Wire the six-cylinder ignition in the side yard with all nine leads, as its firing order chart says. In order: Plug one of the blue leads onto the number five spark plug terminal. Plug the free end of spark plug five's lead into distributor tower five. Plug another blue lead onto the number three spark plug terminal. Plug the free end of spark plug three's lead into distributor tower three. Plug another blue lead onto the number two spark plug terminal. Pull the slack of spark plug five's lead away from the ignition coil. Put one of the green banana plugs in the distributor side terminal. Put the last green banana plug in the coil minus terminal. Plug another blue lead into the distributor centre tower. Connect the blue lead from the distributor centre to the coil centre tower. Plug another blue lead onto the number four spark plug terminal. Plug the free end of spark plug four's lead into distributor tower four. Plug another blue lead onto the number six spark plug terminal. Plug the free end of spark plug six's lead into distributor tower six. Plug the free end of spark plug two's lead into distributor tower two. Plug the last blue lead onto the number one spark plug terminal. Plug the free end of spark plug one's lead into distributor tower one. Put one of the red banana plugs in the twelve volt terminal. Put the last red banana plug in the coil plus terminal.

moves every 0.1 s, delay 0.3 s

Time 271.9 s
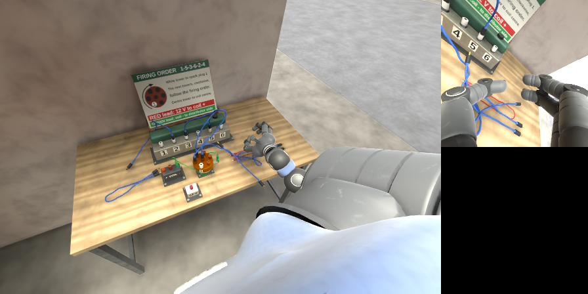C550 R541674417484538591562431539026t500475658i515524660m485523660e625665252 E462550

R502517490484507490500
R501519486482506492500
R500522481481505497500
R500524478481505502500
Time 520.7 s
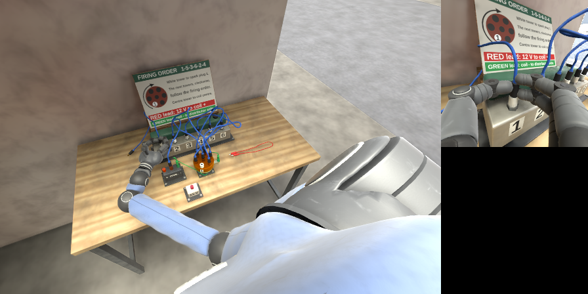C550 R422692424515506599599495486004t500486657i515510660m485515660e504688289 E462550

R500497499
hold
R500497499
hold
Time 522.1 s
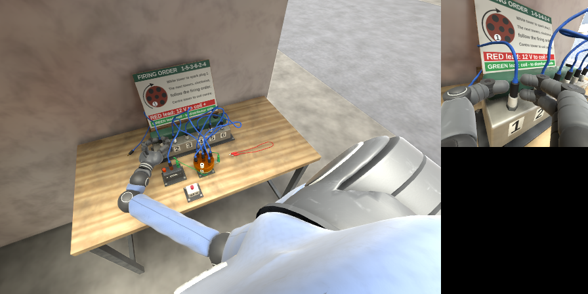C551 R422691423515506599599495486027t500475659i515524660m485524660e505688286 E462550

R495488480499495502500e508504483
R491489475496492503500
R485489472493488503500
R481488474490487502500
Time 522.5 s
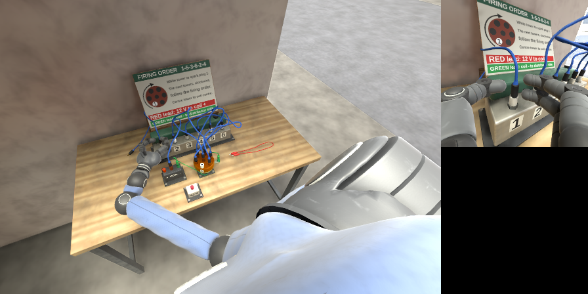C551 R421687417511507599599496489027t500474658i515524660m485524660e507689281 E462550

R479488478489488501500e507502493
R480490483491490500500
R486492488494492500500
R493495493497495500500
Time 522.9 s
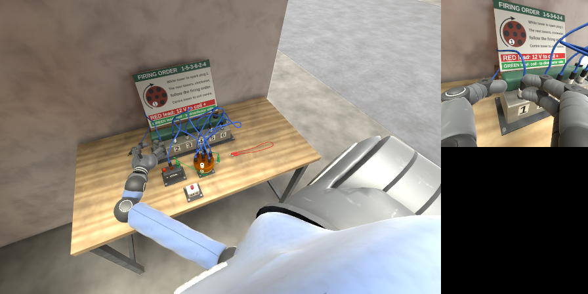C550 R412683406493521597600500507027t500475658i515524660m485524660e512691275 E462550

R498497497
R500498499500500500500
hold
hold
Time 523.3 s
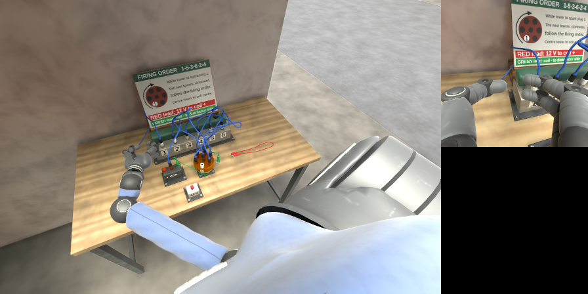C551 R408681403486527595599500515027t500475658i515524660m485524660e513691274 E462550

Re505500514
Re510500526
Re510500529
R500500499e509499529
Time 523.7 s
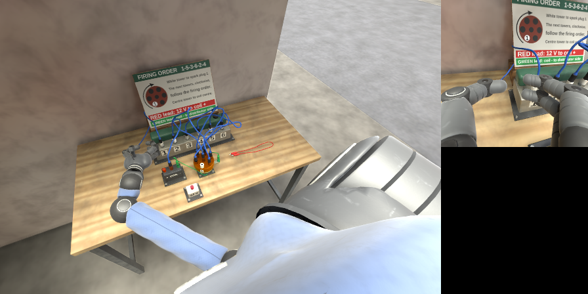C550 R408681403486527595599500515027t500475658i515524660m485524660e513691276 E462550

Re508498529
Re507497529
R499499497499500501500e505496527
R494502491496503505500e493495517
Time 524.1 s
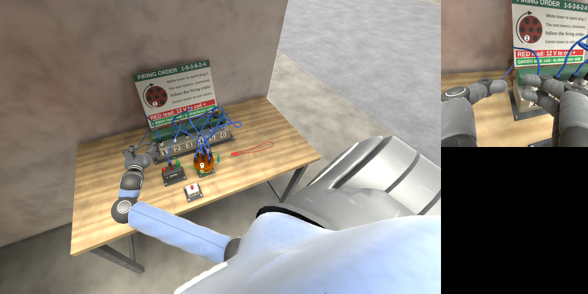C551 R408681403486527595599500515027t500475658i515524660m485524660e518691288 E462550

R487507484493506509500e476496497
R475510484491510515500e456494482
R466512489489513519500e445489483
R459510502490513520500e446482508
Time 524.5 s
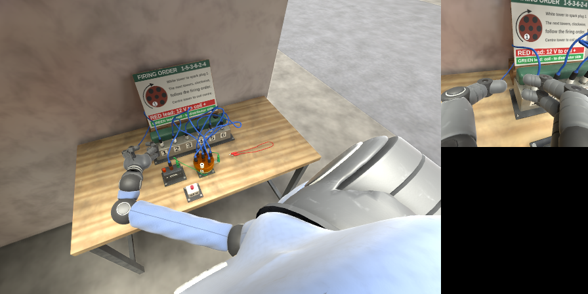C551 R406683401487530595599506512027t500475658i515524660m485524660e515689294 E462550

R458506517492512519500e451479523
R461503529495510516500e457478527
R464502533495508514500e461478522
R468503534491506511500e461477517
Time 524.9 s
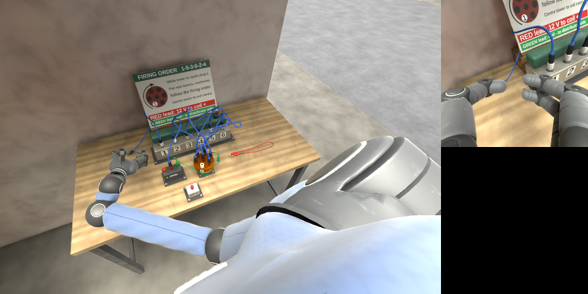C550 R391688401494540592593534491027t500475658i515524660m485524660e494683296 E462550

R472507532486505509500e464475521
R479513529480504506500e466473524
R487517527474502503500e466471523
R493520521470500501500e467469523
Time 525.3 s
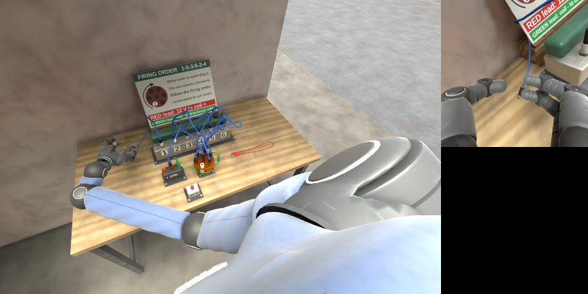C551 R376691415497549587583550475027t500475658i515524660m485524660e476672304 E462550

R498522516469499499500e471467529
R502522512469498498500e480467539
R505521510470498498500e484465541
R508520509470497498500e482461538
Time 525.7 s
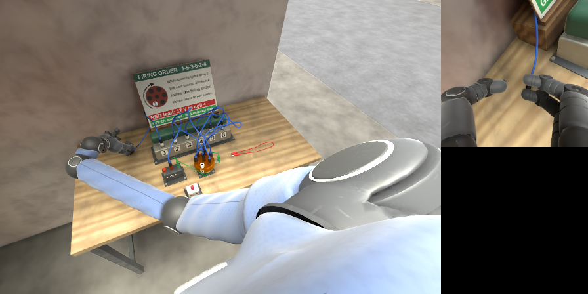C551 R371701426498578562579539454027t500475658i515524660m485524660e463659315 E462550

R509520507471496498500e480458534
R508517504476496499500e482462530
R506511502483497500500e486468524
R503504500491499500500e492480514
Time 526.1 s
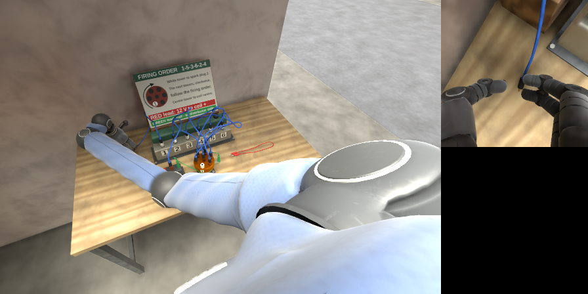C551 R373713429500598522582513444027t500475658i515524660m485524660e456643331 E462550

hold
R502498498
hold
hold
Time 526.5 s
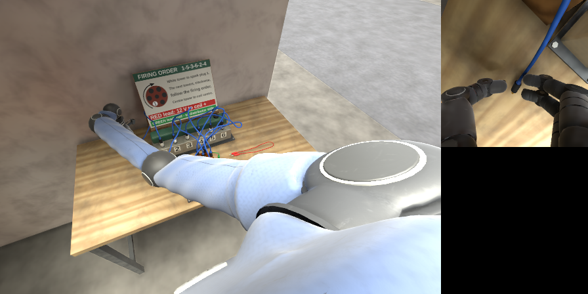C551 R375717430500600500584500445027t500475658i515524660m485524660e453635336 E462550

hold
hold
R501497499
hold
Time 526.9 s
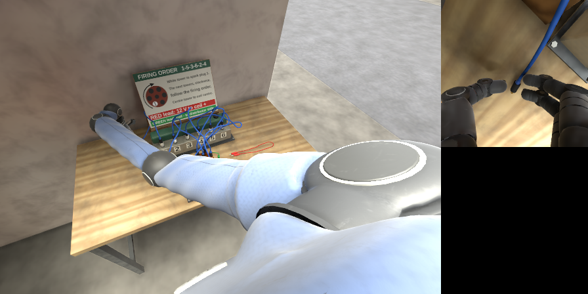C551 R375717430500600500584500445027t500475658i515524660m485524660e453636336 E462550

R501498499
hold
hold
hold
R500498497504503495500
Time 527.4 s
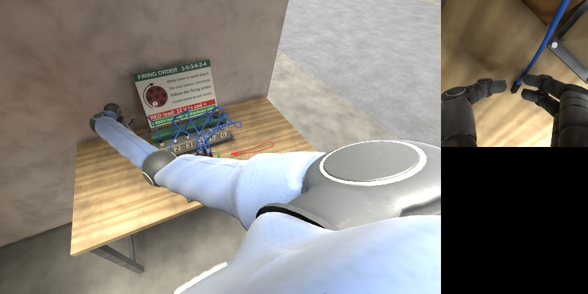C551 R375717430500600500584500445027t500475658i515524660m485524660e453636337 E462550

R500499495510508490500
R499501493515512486500
R500504492519514483500
R500506494518512485500
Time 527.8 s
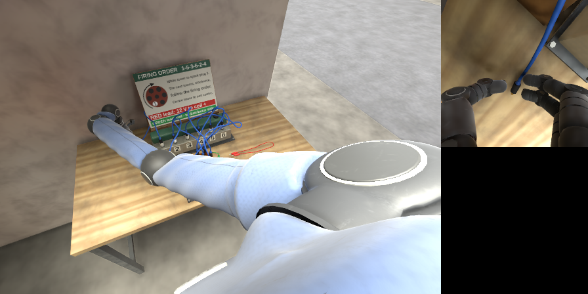C551 R375718429510599509579498438027t500475658i515524660m485524660e450634336 E462550

R501509495515509489500e476470495
R502508496509506494500e489485497
R503505497504502498500e498497500
R502501498e501501501
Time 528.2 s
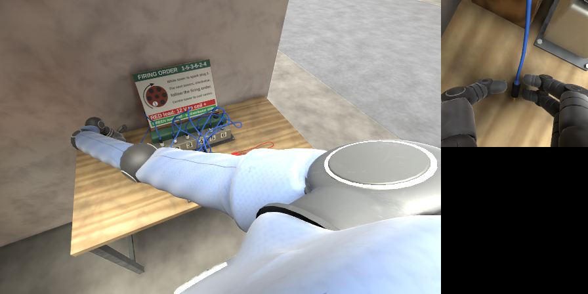C551 R376721429531591527568499426027t500475658i515524660m485524660e440621333 E462550

Re500499502
R501498498500500500500
hold
hold
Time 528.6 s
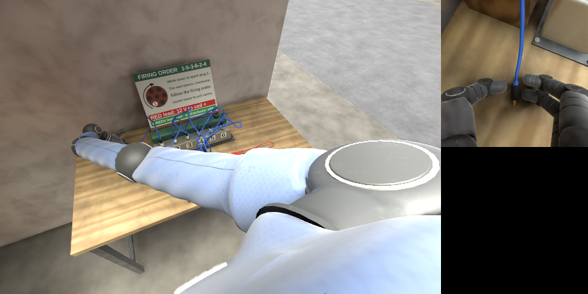C551 R376723428533590529566500425027t500475658i515524660m485524660e439621332 E462550

hold
hold
R502497497
R503496496
hold
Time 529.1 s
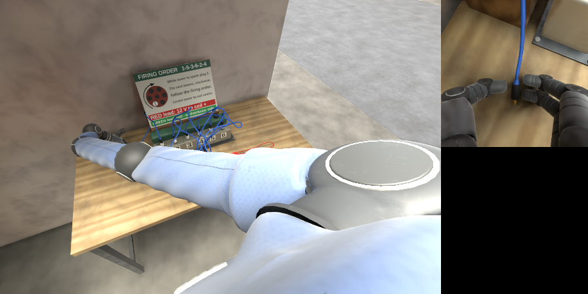C551 R376723428533590529566500425027t500475658i515524660m485524660e439621333 E462550

hold
R501498498
hold
Rt500504500i500496500m500495500e501499502
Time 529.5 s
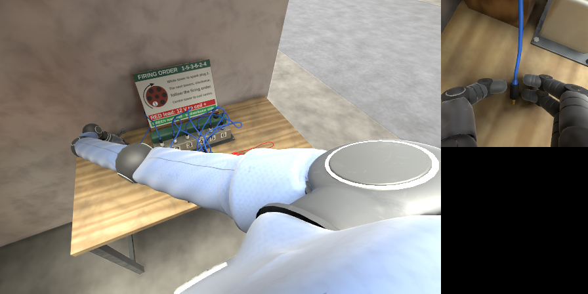C551 R376723428533590529566500425027t500475658i515524660m485524660e439622332 E462550

R502498498500501500500e503501503
R502499498t500504500i500496500e502500503
R502498498500501501500t500503500i500496500m500495500
Rt500503500i500496500m500495500
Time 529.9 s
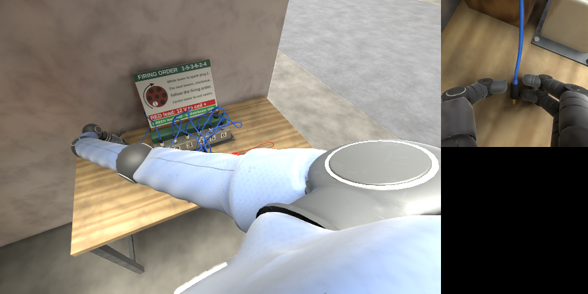C551 R376723428533590529566500425021t500477658i515522660m485521660e440623333 E462550

R501497498500500500500t500503500i500496500
Rt500503500i500496500m500500501
Rt500498500i500496500m500501500
Rt500498500i500496501
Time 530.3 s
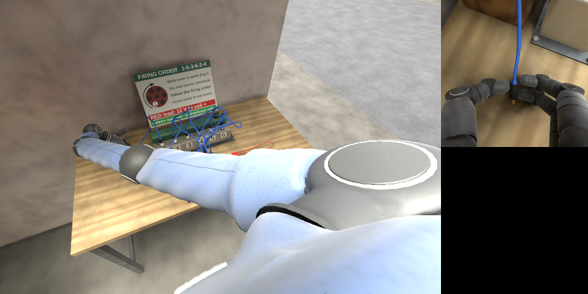C551 R376723428533590528565500424014t500481659i515517660m485516660e441624333 E462550

Ri500496501
Ri500495500
Ri500495500
Ri500494500
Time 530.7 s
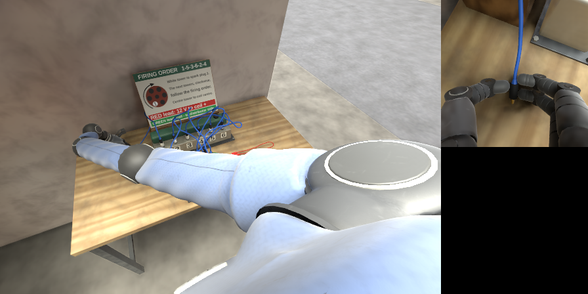C551 R376723428533590528565500424013t500479659i515512661m485517660e440623333 E462550

Ri500495500
Ri500494499
Rt500504498i500498498m500498499
R502496499t500508497i500495497m500495498
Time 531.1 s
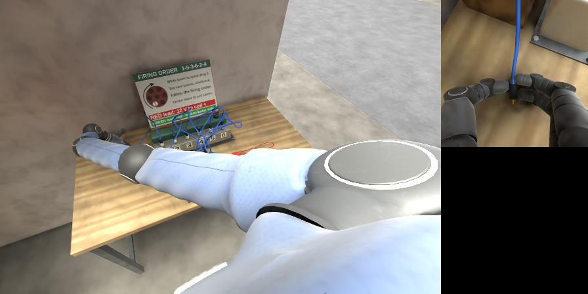C551 R376723428533590528565500424012t500478659i515508661m485517660e440623333 E462550

R502492498t500512495i500493495m500493497e502501503
R501487498t500511495i500491495m500492497e503502503
R501485498t500511495
R501484498
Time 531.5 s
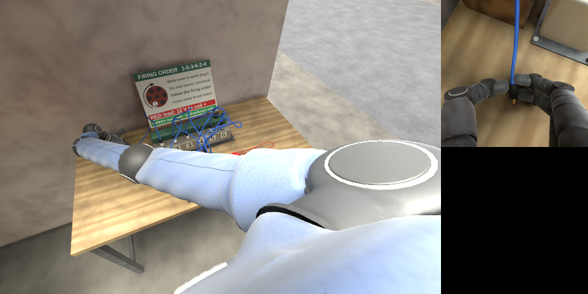C551 R376722428533590528565500424008t500481659i515508661m485516659e441624333 E462550

R502486497t500509496i500492496
R501490497t500507496i500493496m500494497
R501495498
Rt500508496
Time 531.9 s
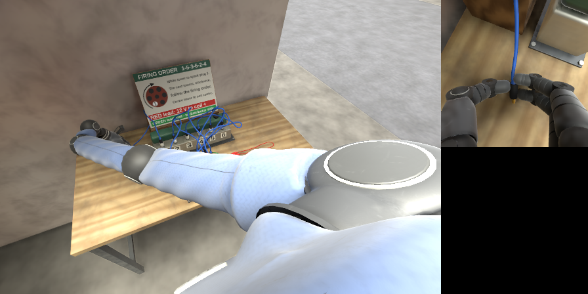C551 R376716428533590529565500424007t500482659i515507661m485515660e442625333 E462550

hold
hold
R497492489501499501500t500511494i500490495m500491496
R491487480501498503500t500513492i500488493m500490495
R489482475502495507500t500514492i500487493m500489495
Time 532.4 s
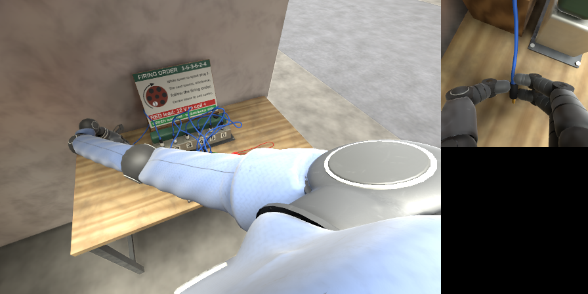C551 R376716428533590528565500424007t500482659i515507661m485515660e442624333 E462550

R489479472504492510500t500516491i500486492m500487494
R491479475505491511500t500517490i500485491m500486493e531541493
R493481479505491511500t500518489m500485492e537539499
R494483480505490511500e537538495
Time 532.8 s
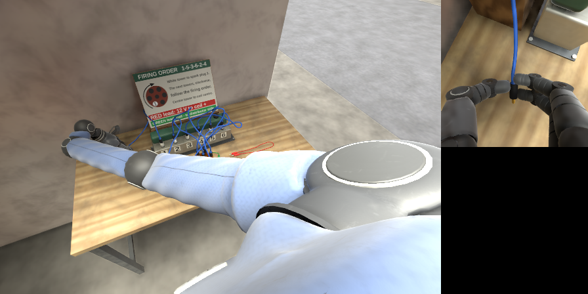C551 R371710420524592532569508428006t500482658i515506660m485515660e449637329 E462550

R494483479506489512500e536542482
R493480479508488514500i500486491e541547472
R494479479510487515500e546549464
R495479480512487516500e546548456
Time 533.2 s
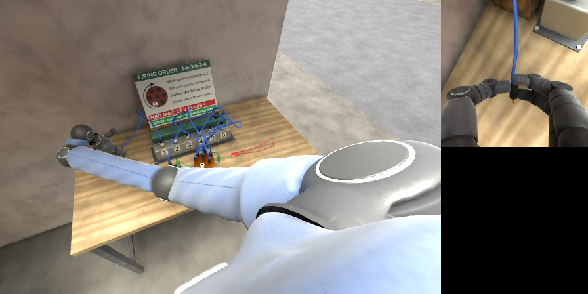C551 R366703411502591542577526441005t500483658i515505660m485515660e465654326 E462550

R495479481513487516500e546544451
R495476481516486517500e544539446
R495471480520486518500e542535442
R499466480522487516500e538529445
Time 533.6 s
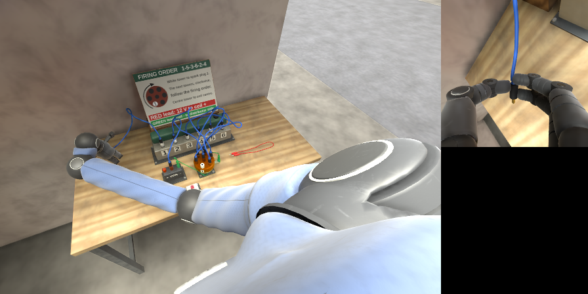C551 R362693402470579554577553465005t500483658i515505660m485515660e485674312 E462550

R503459483524490513500
R508455488524493509500
R514454495522497504500
R518453501519501499500e516501515
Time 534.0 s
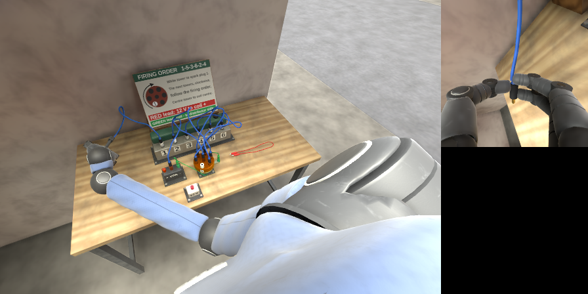C551 R361680395447556564569572494005t500483658i515505660m485515660e501686293 E462550

R520453504517504496500e504497518
R523454507514506493500e493495516
R524456509512508491500e484493513
R525457512511510491500e477491511
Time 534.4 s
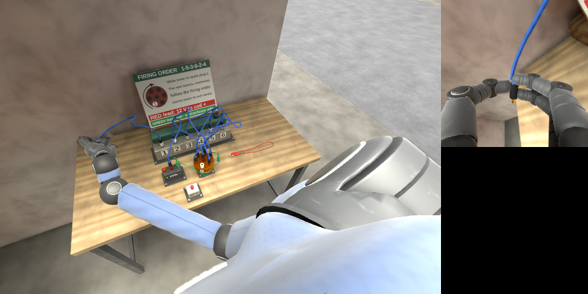C551 R368657395445531578568571520004t500483658i515505660m485515660e508687297 E462550

R527458513510511490500e473490508
R530460513509511490500e468491493
R533462512509512491500e470494481
R538466508510513492500
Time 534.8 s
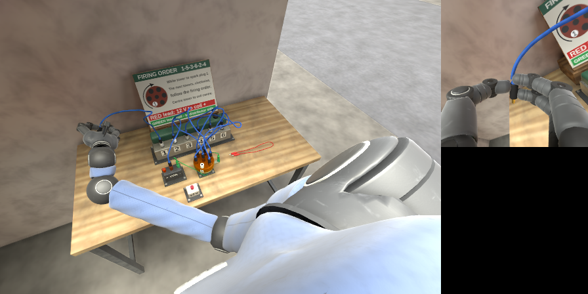C551 R380639400459524588579557521004t500483658i515505660m485515660e501684302 E462550

R542471506510513494500
R546478504510512497500e507504493
R548485501510511500500e517509486
R550491497511510502500e524513477
